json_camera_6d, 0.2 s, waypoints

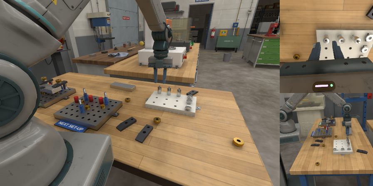R 103 -63 690, 3 90 44, 96 10 -28, 32. Base. Camera 342, -3 -90 -44
{"arm": {"position": [0.103, -0.063, 0.690], "rotation": [0.294, -0.426, 0.856, 0.955, 0.099, -0.279], "gripper": 0.032}, "base": [0.000, 0.000, 0.000]}

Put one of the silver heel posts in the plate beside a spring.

{"arm": {"position": [0.102, -0.045, 0.699], "rotation": [0.294, -0.426, 0.856, 0.955, 0.099, -0.279], "gripper": 0.032}, "base": [0.000, 0.000, 0.000]}
